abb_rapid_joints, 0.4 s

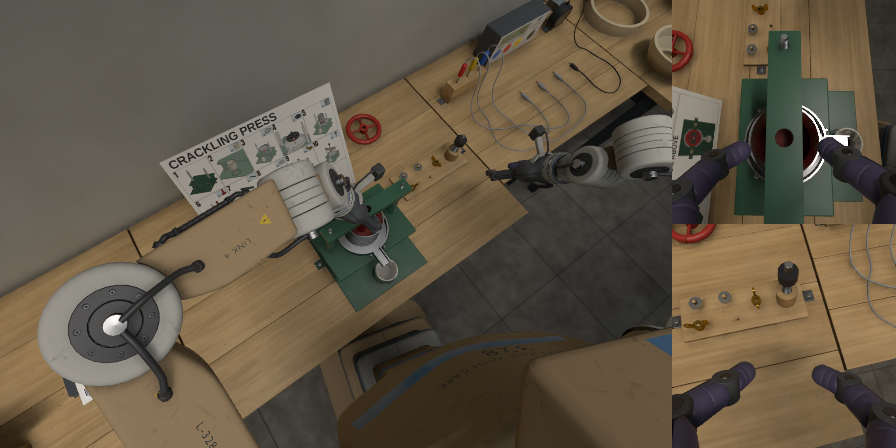R joints 117 59 -122 127 -62 -23 -116, 427 -350 183, 50 -1 -86, -2 -100 0, 44, tips 0 -31 146, 0 30 147. L joints 119 16 -115 100 -40 17 -161, 423 21 252, 13 -45 -88, -96 -28 0, 52, tips 0 35 146, 0 -34 147. Torso joints 512. Base. Camera 208 169 855, 31 -13 -94, -34 -94 1
T_ROB_R: MoveAbsJ [117.2,58.8,-122.3,127.3,-62.0,-22.9,-115.7], vmax, fine, tool0;
T_ROB_R: g_MoveTo 43.8;
T_ROB_R: Set_thumb [0.0,-30.6,145.8];
T_ROB_R: Set_index [0.0,29.8,146.6];
T_ROB_L: MoveAbsJ [119.4,16.0,-115.0,100.3,-39.9,16.8,-160.8], vmax, fine, tool0;
T_ROB_L: g_MoveTo 52.2;
T_ROB_L: Set_thumb [0.0,34.8,145.8];
T_ROB_L: Set_index [0.0,-34.0,146.9];
Set_torso [512.3];
Set_base [0.0,0.0,0.0];

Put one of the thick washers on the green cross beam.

T_ROB_R: MoveAbsJ [103.1,28.4,-120.7,101.0,-64.6,-25.9,-88.7], vmax, fine, tool0;
T_ROB_R: g_MoveTo 44.0;
T_ROB_R: Set_thumb [0.0,-30.4,145.8];
T_ROB_R: Set_index [0.0,30.6,146.6];
T_ROB_L: MoveAbsJ [126.6,33.4,-117.2,121.1,-44.1,6.9,-145.2], vmax, fine, tool0;
T_ROB_L: g_MoveTo 52.9;
T_ROB_L: Set_index [0.0,-35.1,147.0];
